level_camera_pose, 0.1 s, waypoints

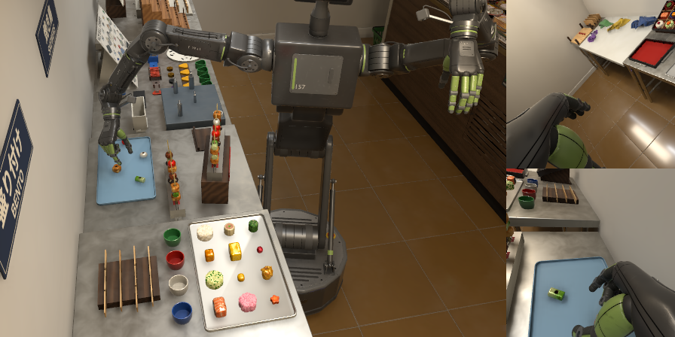R -425 1083 1393, 40 91 -14, -35 0 -94, 36, tips 16 11 125, 15 82 126, 6 43 74, -10 40 66, -22 39 60. L 503 608 1060, 0 100 0, 5 0 100, 96, tips 15 12 123, 21 -106 124, 4 -106 125, -13 -107 122, -28 -104 102. Base. Camera 1161, 2 63 78, 100 -3 0
R394771598540591486465500406036t500500500i500500500m500500500r500500500l500500500 L626652515500600500505500600096t500500500i500500500m500500500r500500500l500500500 B500500500

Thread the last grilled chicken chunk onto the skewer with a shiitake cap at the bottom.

R386774603537591480452500412036t500499500 B499501500
